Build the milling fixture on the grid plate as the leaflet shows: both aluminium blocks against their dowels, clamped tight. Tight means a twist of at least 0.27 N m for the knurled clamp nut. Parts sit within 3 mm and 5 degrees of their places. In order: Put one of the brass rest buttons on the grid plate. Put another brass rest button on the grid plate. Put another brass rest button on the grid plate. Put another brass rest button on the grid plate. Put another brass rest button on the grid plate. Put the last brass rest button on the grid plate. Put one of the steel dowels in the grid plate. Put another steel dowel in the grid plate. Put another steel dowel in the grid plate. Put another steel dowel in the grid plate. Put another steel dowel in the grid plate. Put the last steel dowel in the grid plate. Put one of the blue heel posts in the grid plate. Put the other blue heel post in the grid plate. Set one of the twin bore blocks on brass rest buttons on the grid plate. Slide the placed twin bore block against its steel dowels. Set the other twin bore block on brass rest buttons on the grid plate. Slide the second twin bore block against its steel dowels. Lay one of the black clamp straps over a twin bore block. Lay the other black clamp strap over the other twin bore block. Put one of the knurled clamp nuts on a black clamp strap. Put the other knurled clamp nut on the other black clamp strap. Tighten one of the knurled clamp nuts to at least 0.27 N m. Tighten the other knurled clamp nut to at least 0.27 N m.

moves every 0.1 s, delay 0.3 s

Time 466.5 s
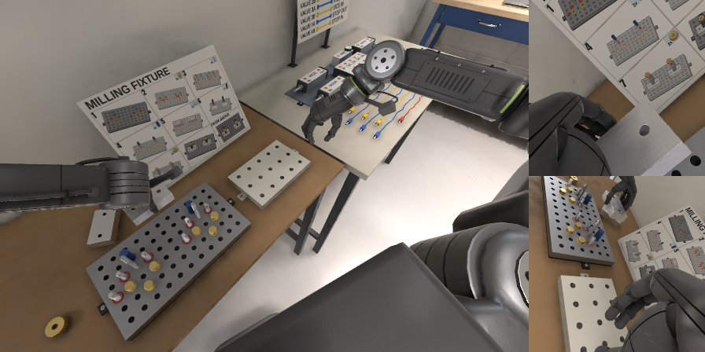C552 R535595355500600500400500496025t512521604i520558605m506558605r492534556l482533550e609549304 L435613319500600501573501432051t513492605i518429605m503428605r490429602l477429591e398531262

L558525485t500477496i500511499m500506499r500503500l500503501e547522532
L538545490t501467492i500517498m501509498r500504500e522552528
L518551494t502463490i500519498m501510498r500505500e508560521
L506544497t502461489i500520497m500511498l500502500e502549513
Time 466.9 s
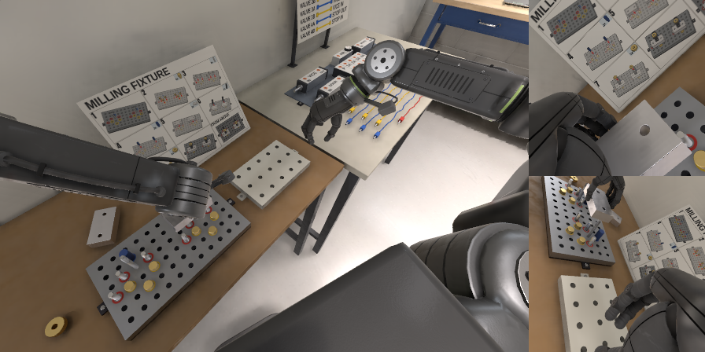C552 R535595355500600500400500496025t512521604i520558605m506558605r492534556l482533550e608549304 L460611314500600501573501432051t513492605i518428606m503428605r489428602l477429591e420520274

L501528497t501462489m500511498
Lt501465491i500518498
Lt500470493i500515498m501509499r501504500
Lt499476495i500512499m500507499r501503500
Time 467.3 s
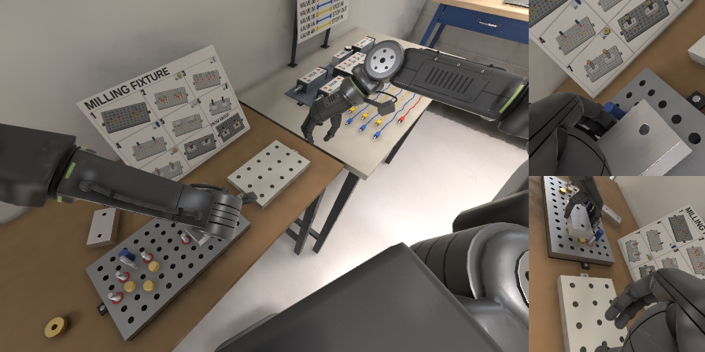C552 R535595355500600500400500496025t512521604i520558605m506558605r492534556l482533550e608549304 L467626312500600500573500432050t513491605i518429605m503429605r489429602l477430592e426535282

L499499499t498480497i500510499m500506499r500502500
Lt498483498i500508500m500505500
Lt498484498
Lt499481497
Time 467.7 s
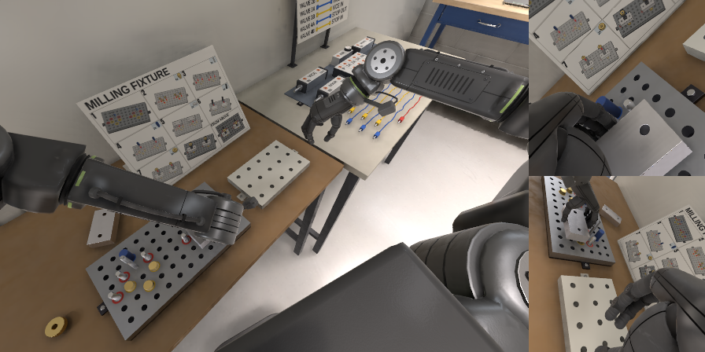C552 R535596355500600500400500496025t512521604i520558605m506558605r492534556l482533550e608549304 L467628312500600500573500432051t513492605i518429605m503429605r490429602l477430591e425539283

Lt500473495i500512499m501507499
Lt502462490i500519497m501511498r500504499l500503501
Lt502461489i500520497
Lr501505499
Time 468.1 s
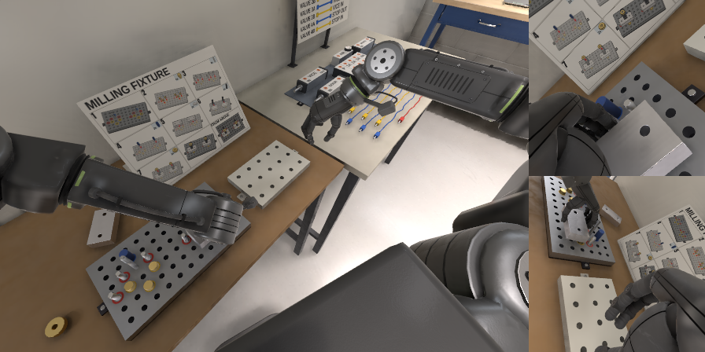C552 R535596355500600500400500496025t512521604i520558605m506558605r492534556l482533550e608549304 L467628312500600500573500432051t512492604i518429606m503429606r489429602l477430591e426539283

Lt502463490i499518497l500501500
Lt501467492i499516498m500509498r500504500
Lt500473495i500513499m500508499r500503500
L499499498t499481497i500509499m500505499r500502500
L498500497502502499500t499485498i500507499
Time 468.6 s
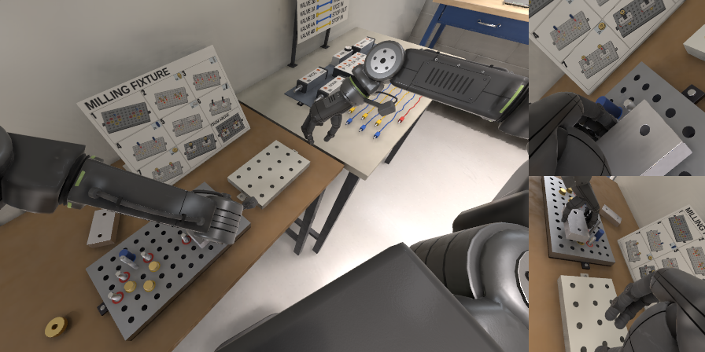C552 R535596355500600500400500496025t512521604i520558605m506558605r492534556l482533550e608549304 L467628312500600500573500432050t513492605i518429605m504429605r490429602l477430592e426539283

L497501496503502498500t499486498m500504499r500502500
L497502496504503498500t499483498i500508500m500505499
L497503496t500474496i500512500m500507499r500503500
L498504497502502499500t502464491i500518498m500510498r500504500l500502500
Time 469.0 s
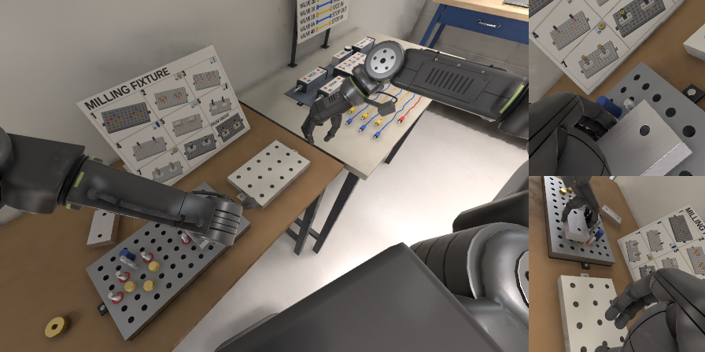C552 R535596355500600500400500496025t512521604i520558605m506558605r492534556l482533550e608549304 L466629312500600501573500431051t513492604i518428605m503428605r490429602l477429592e425539283

L499503498t502462489i500520497m500511498r500505500
Lt502462489l500503500
hold
Lt501465491i500518498
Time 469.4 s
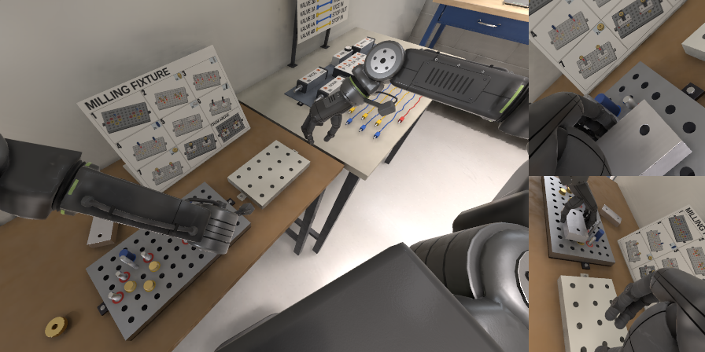C552 R535596355500600500400500496025t512521604i520558605m506558605r492534556l482533550e608549304 L466630311502600504571501429050t513491604i518428605m503429605r489429602l477429592e424540282

Lt500471494i500515499m501509499r501504500l500503501
Lt499477496i500512499m501507499r501503500
L499500499t499485498i500508499m500505499r500502500l500502500
L500499499t500495500i500503500m500502500r500501500l500501500
Lt500499500i500499500m500499500r499500500l500499500
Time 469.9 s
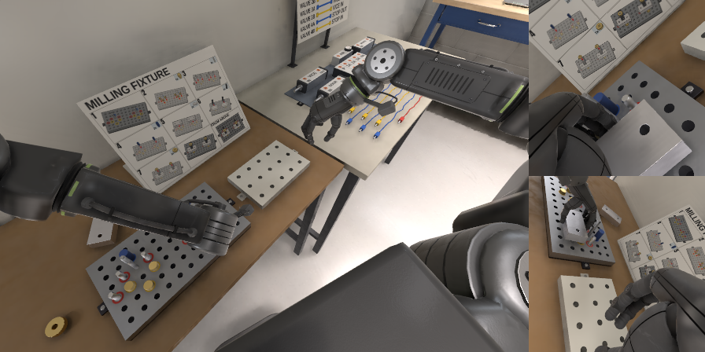C552 R535596355500600500400500496025t512521604i520558605m506558605r492534556l482533550e608549304 L466631311502600504571501429051t513491605i518428605m503428605r490429602l476430592e424541282

L500498498t501500500i500498500r500498500l500498500
L501498497501500501500t500501500i500498500m500498500l500498500e507497502
L502497496506500506500t500501500i500498500m500497500r500497500l500497500e527486507
L503495496512501512500t500506499i500495500m500494500r500494500l500494499e555474511
L505494497516506515500t500507500i500493500m500494500r500494500l500494499e571470511
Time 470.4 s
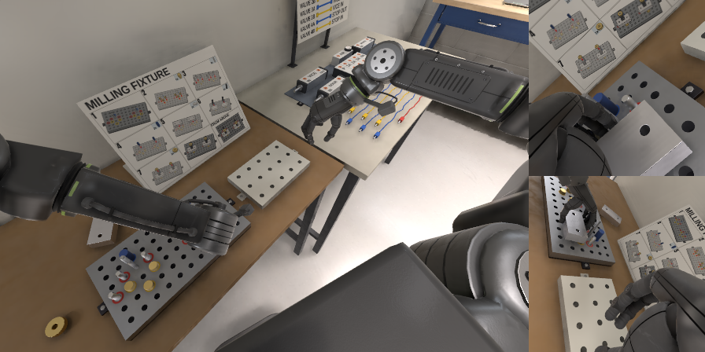C552 R535596355500600500400500496025t512521604i520558605m506558605r492534556l482533550e608549304 L466631311502600504571501429054t513494605i518427605m503427605r489428602l476429592e424541282

L506493498517512515500t499504500i500495500m500497500r500497500e570474507
L506494500514520511500i500499500m500501500r500501500e547484502
L507496502510528507500t500499500i500503500r500501500e515494500
L508498504507536504500t500499500e483503499
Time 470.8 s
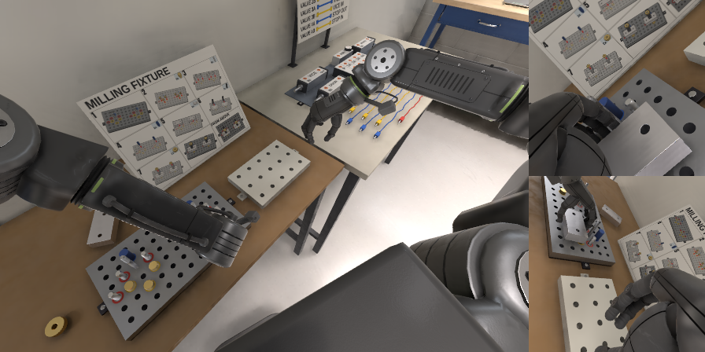C552 R535595355500600500400500496025t512521604i520558605m506558605r492534556l482533550e609549304 L467629311493599514569515429065t513499604i518421605m503422605r489422602l476422591e436534285

L510498504505543502500t500499500i500502500e458509497
L513498503505549501500i500501500e441516492
L513498501505549501500e432516487
L508498501505537500500e442515486
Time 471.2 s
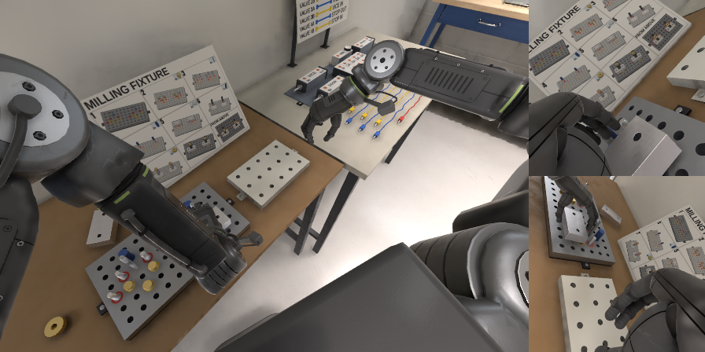C552 R534595355500600500400500496025t512521604i520558605m506558605r492534556l482533550e608549304 L468628313489595530545531416065t513499604i518422605m503422605r489422602l477422591e445530286

L500498503e458511488
L495499505e472508491
L492499507e479507492
L492500507e481506493
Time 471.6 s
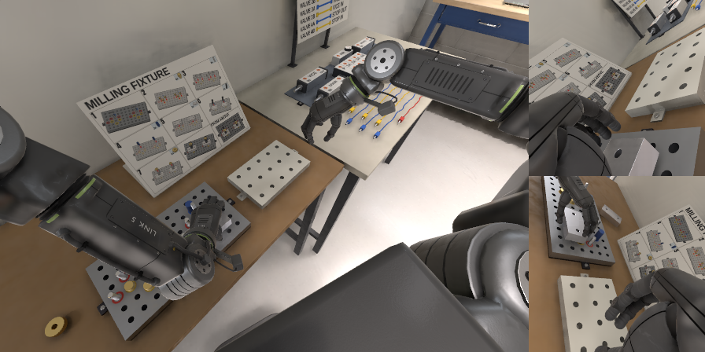C552 R535595355500600500400500496025t512521604i520558605m506558605r492534556l482533550e608549304 L473627314504593536499536407064t513499604i518423605m503422605r489422602l477422591e427535283

L491500506t499499500e483506493
L492499505e484507493
L494499503e486506494
L496499502t498498500e489507495
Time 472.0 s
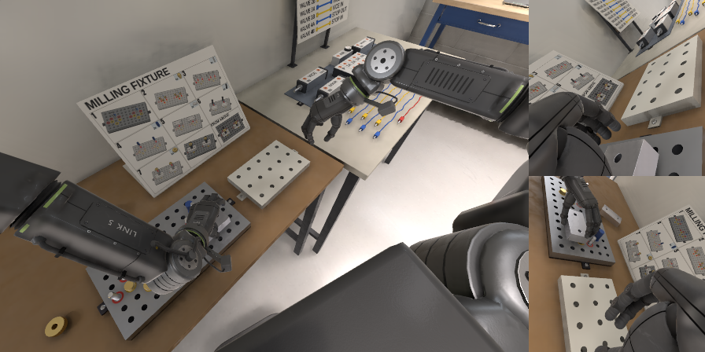C552 R535596355500600500400500496025t512521604i520558605m506558605r492534556l482533550e608549304 L472627316507593537492537407064t513499604i518423605m503422605r489422602l477422591e419537280

L497500501e488507495
L497500501e487509494
L497500501e489507495
L497499500e492505496
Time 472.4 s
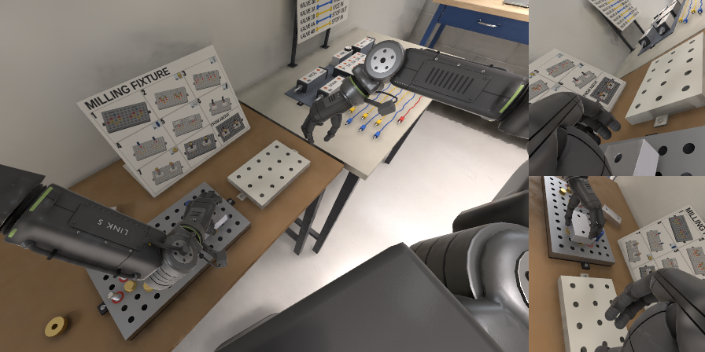C552 R535595355500600500400500496025t512521604i520558605m506558605r492534556l482533550e608549304 L470627318508593537492537408064t513499604i518423605m503422605r489422602l477422591e415539278

Le496502498
hold
hold
L499500500e496504498
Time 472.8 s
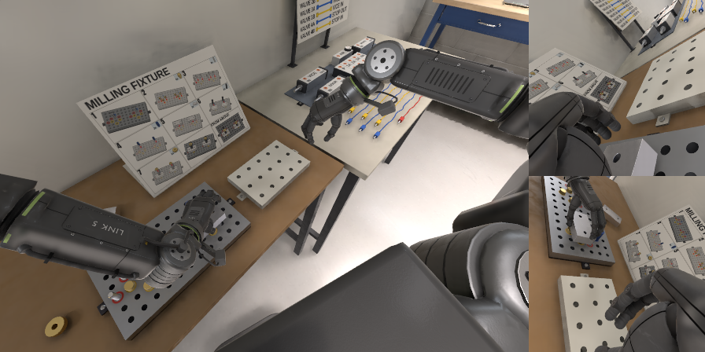C552 R535595355500600500400500496025t512521604i520558605m506558605r492534556l482533550e608549304 L469627319508593537492537407063t513498604i518423605m503422605r489422602l477422591e412542276

Le494505497
Lt498499500
L499499499
hold
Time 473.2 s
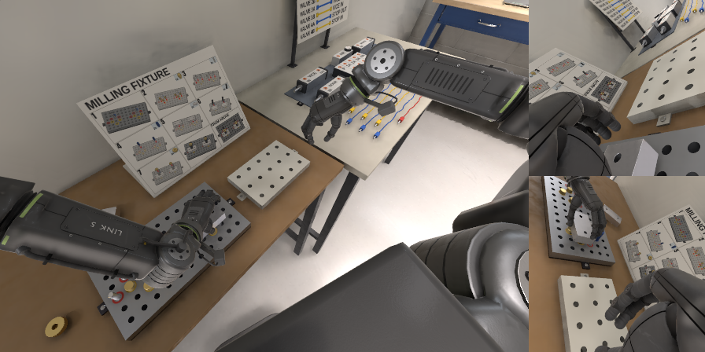C552 R535596355500600500400500496025t512521604i520558605m506558605r492534556l482533550e608549304 L469627319508593537492537407063t513498604i518423605m503422605r489422602l477422591e411542276

hold
L499499500e496502498
L498499500e493505496
hold
hold
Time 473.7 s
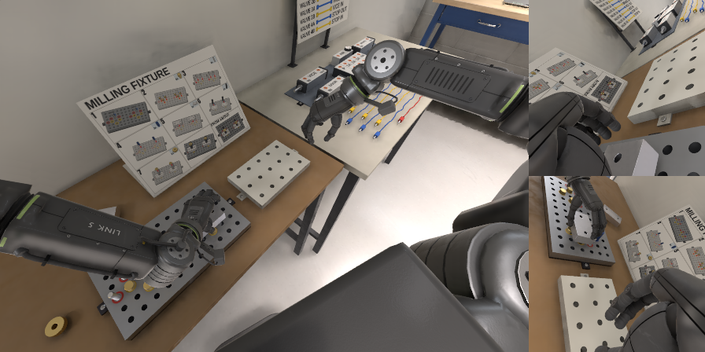C552 R535595355500600500400500496025t512521604i520558605m506558605r492534556l482533550e608549304 L469627319508593537492537408064t513499604i518423605m503422605r489422602l477422591e410543275

hold
hold
L501499498t498497501e498503499
L502495497e495503497
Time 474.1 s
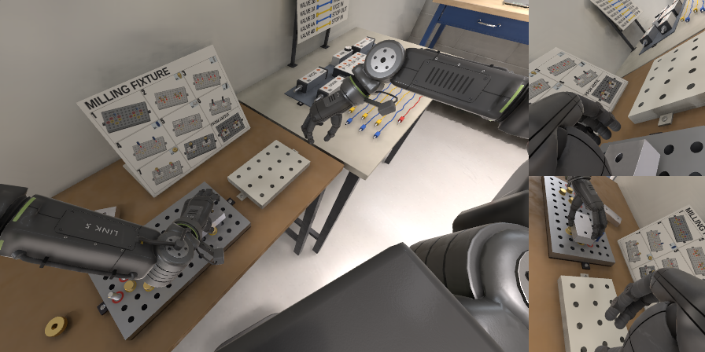C552 R535595355500600500400500496025t512521604i520558605m506558605r492534556l482533550e608549304 L468627319508593537492537407064t513499604i518423605m503422605r489422602l477422591e408544274

L501483497e488501491
L497470496499501500500e478496482
L481462490497504501500t499498500e459489463
L462461481495508503500t499499499e445486442
L444467473494511503500t501501499e435489419
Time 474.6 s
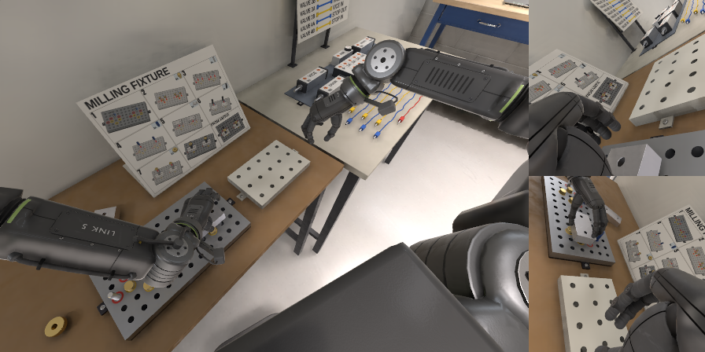C552 R535595355500600500400500496025t512521604i520558605m506558605r492534556l482533550e608549304 L469624319508593537492537407063t512498605i518423605m503422605r489422602l477422591e407545273

L434474467493513504500e438493404
L428479465492514504500t501502500e449495396
L427481464492514504500e463490396
L427481463492514504500e479483403
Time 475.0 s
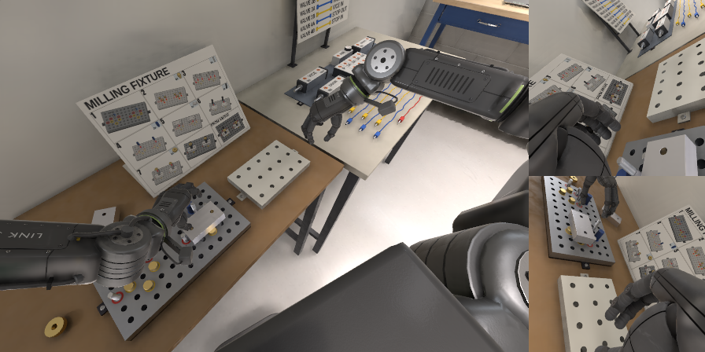C552 R535595355500600500400499496025t512521604i520558605m506558605r492534556l482533550e608549304 L457613313507595531484531406062t512497604i518423605m503422605r489422602l477422591e391541258

L429481464492514503500e492475416
L433482468493512503500e499483428
L439482472494510502500e501500436
L441484474494510503500e501521441
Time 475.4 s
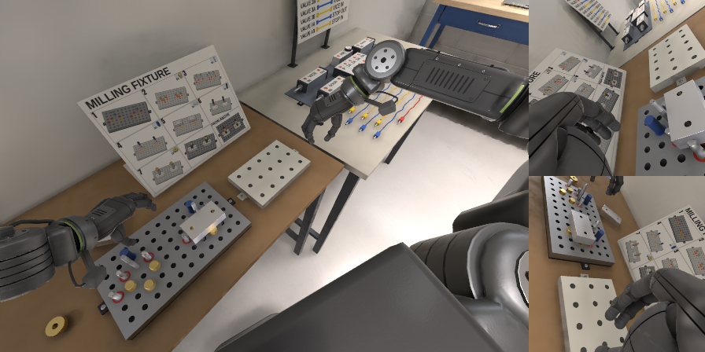C552 R535595355500600500400500496025t512521604i520558605m506558605r492534556l482533550e609549304 L434608301506598520468521408063t512498605i518423605m503422605r489422602l477422591e378538225

L438484471493512503500e503535447
L434484467492514503500e504537455
L431483464491514503500e505529465
L434483465492513503500
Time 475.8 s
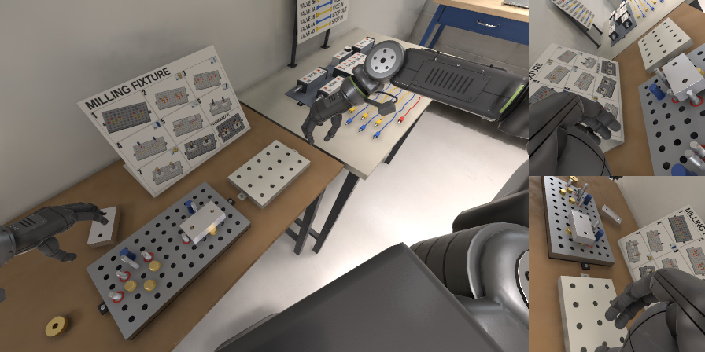C552 R535595355500600500400499496025t512521604i520558605m506558605r492534556l482533550e608549304 L416603293504599514458514410063t512498605i518423605m503422605r489422602l477422591e377537202

L442485469493511503500
L456489477494509503500
L473493486
L487497493
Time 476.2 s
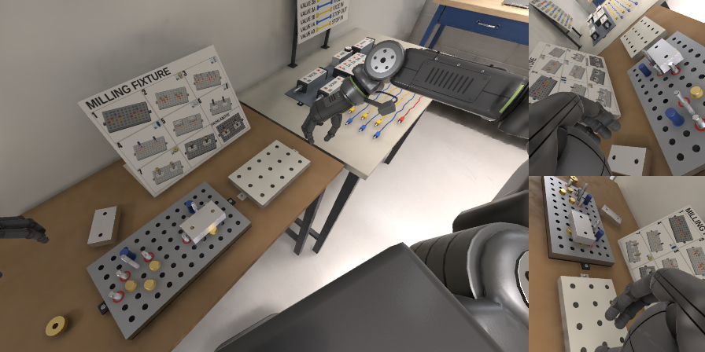C552 R535595355500600500400500496025t512521604i520558605m506558605r492534556l482533550e609549305 L392597281502600505443505418063t512498605i518423605m503422605r489422602l477422591e379547189

hold
hold
hold
hold
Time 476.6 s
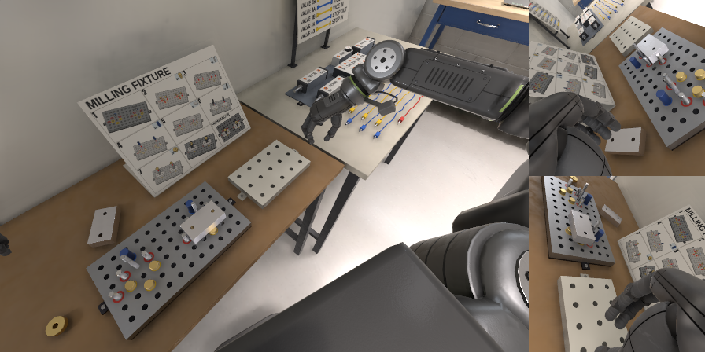C552 R535595355500600500400500496025t512521604i520558605m506558605r492534556l482533550e609549305 L383595277500600501438501421063t512498605i518423605m503422605r489422602l477422591e380548187

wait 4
L501499499 B500499502
B498497511
B495493525
L502499499 B492489541
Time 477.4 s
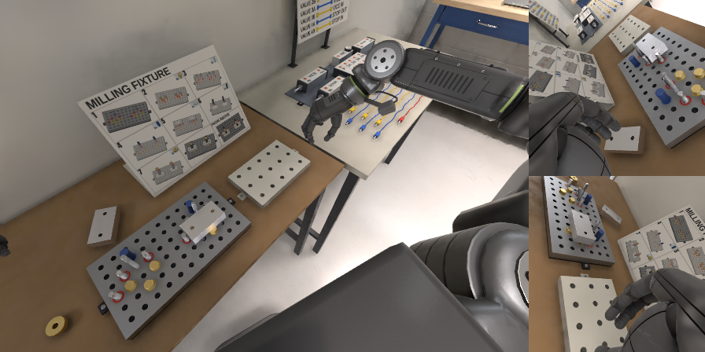C552 R535595355500600500400500496025t512521604i520558605m506558605r492534556l482533550e609549304 L383595277500600500438500421063t512498605i518423605m503422605r489422602l477422591e379548187

B490485554
B488482564
B487480571
B486479576
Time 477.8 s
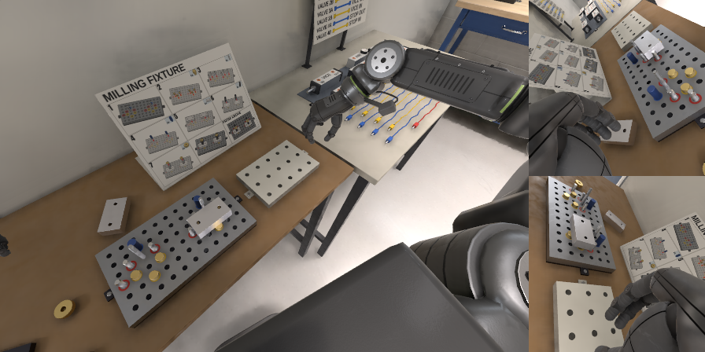C552 R535595355500600500400500496025t512521604i520558605m506558605r492534556l482533550e609549304 L383595276500600500438500421063t512498605i518423605m503422605r489422602l477422591e380548187

B486479577
B486479574
B487481568
B489484559
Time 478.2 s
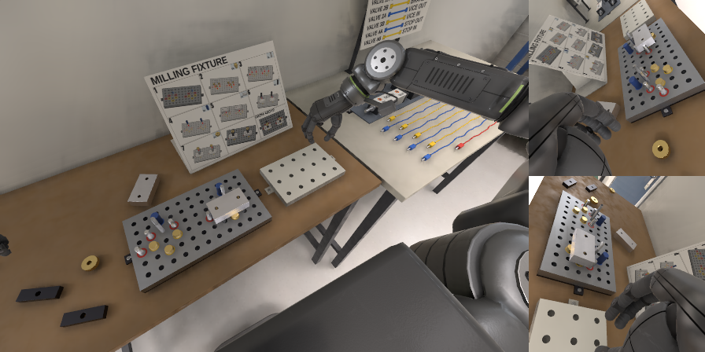C552 R535595355500600500400500496025t512521604i520558605m506558605r492534556l482533550e609549305 L383595277500600500438500421063t512498605i518423605m503422605r489422602l477422591e379548187

B492487548
B494491534
B496495518
hold
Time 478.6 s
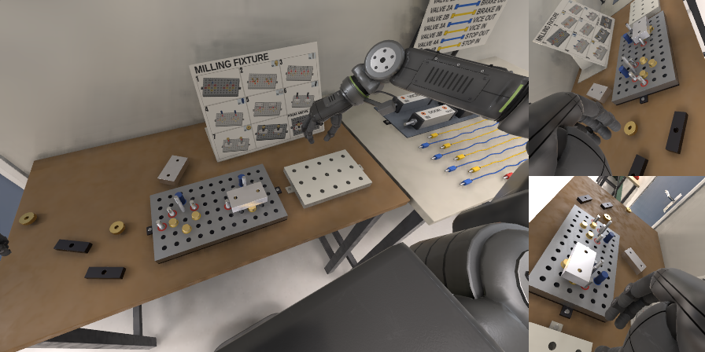C552 R535595355500600500400500496025t512521604i520558605m506558605r492534556l482533550e609549303 L383595277500600500438500421063t512498605i518423605m503422605r489422602l477422591e378548190

hold
hold
hold
hold
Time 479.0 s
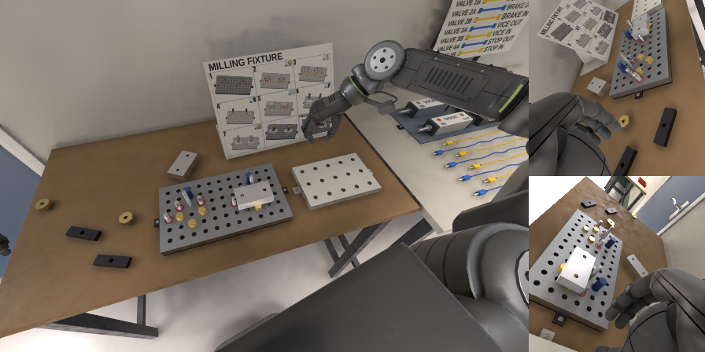C552 R535595355500600500400500496025t512521604i520558605m506558605r492534556l482533550e608549305 L383595277500600500438500421063t512498605i518423605m503422605r489422602l477422591e379548188

hold
Rt500496501i500506501m500502500r500500501
Rt500486502i500516502m499511501r500499513l501498505
Rt500476500i499524500m499522501r498510534l500502524
Rt500475498i498522498m498526500r497538544l497524539
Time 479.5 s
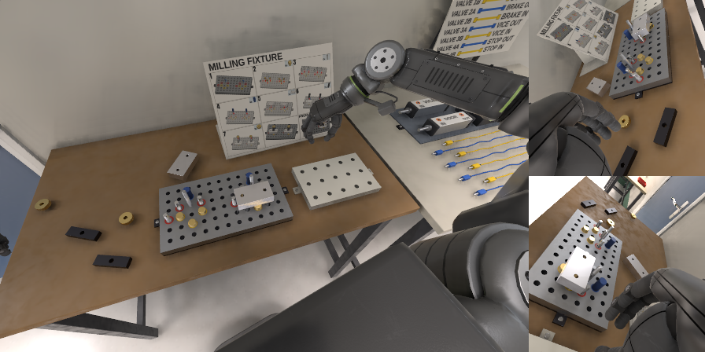C552 R535595355500600500400500496025t512520604i520558605m506558605r492534556l482533550e609549305 L383595277500600500438500421063t512498605i518423605m503422605r489422602l477422591e379548187

Rt500482497i498515497m498520498r497550531l494549531
Rr500544511l495548511
Rm500504499r501520500
Rr501510498l500511496
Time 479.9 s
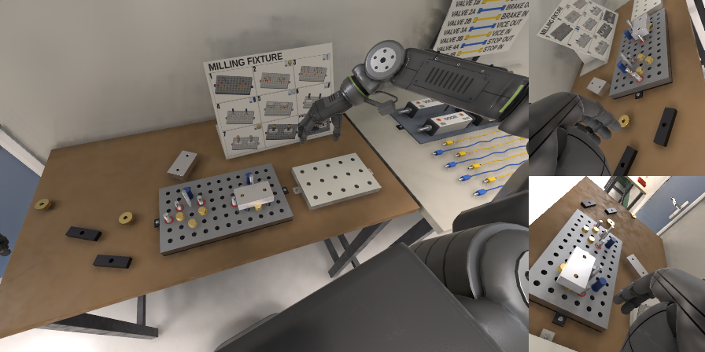C552 R535595355500600500400500496076t512495605i518584606m504583607r489555599l482544586e609549305 L383595277500600500438500421063t512498605i518423605m503422605r489422602l477422591e379548187

Ri500501500l500506497
Rl499504498
Rt500502501i500498501m500499500r499500500l499500500
R492502500500501500500t500508501i500495501m500494500r500495500l500497502
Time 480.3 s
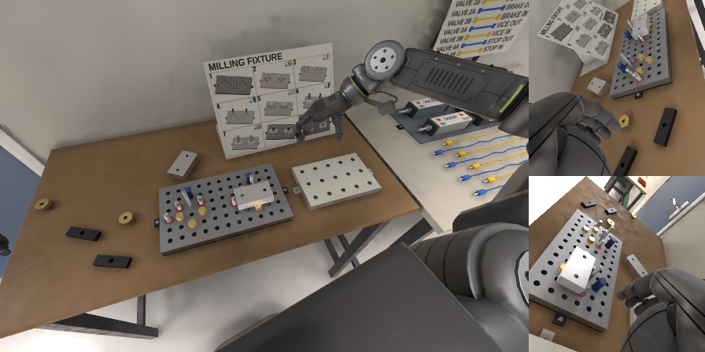C552 R535595355500600500400500496081t512489603i518589604m503589605r490588603l477585587e609549305 L383595277500600500438500421063t512498605i518423605m503422605r489422602l477422591e379548187

R478507503500502500500i500495501
R458513506500504500500t501505501i500495500m500494500r500495500l500498501
R441519509500505500500r500497500
R428522510501506500500
